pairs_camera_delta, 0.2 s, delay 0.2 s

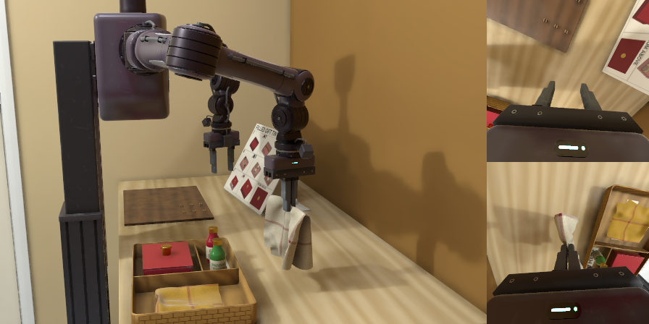R 107 102 1312, 1 98 20, -91 9 -41, 2. L -69 20 1841, 2 98 20, 86 -12 50, 50. Base. Camera 573, -1 -98 -20

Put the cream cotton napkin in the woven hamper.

R: position x=-40 y=+18 z=-52 rotation rx=+0.0 ry=+11.1 rz=+2.1 grip=-2 | L: position x=+0 y=+0 z=+0 rotation rx=-0.1 ry=+0.0 rz=+0.0 | base forward=+0 left=+0 turn_left=+0.0
